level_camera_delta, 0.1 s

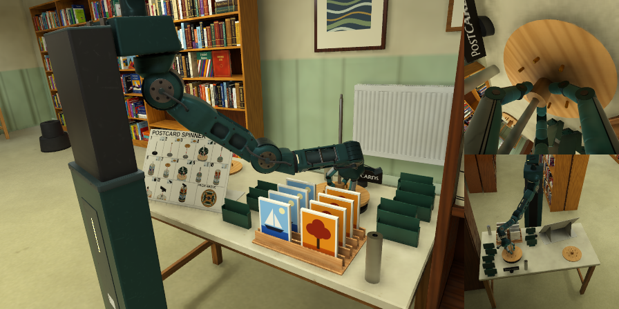R 349 541 1130, -13 87 48, -71 25 -66, 32, tips 0 -26 152, 20 11 151, -21 12 152. Base. Camera 1333, -3 32 95, 100 8 0

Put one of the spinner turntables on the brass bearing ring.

R499504501501500501502t500500500i501500500m499500500 B500500500
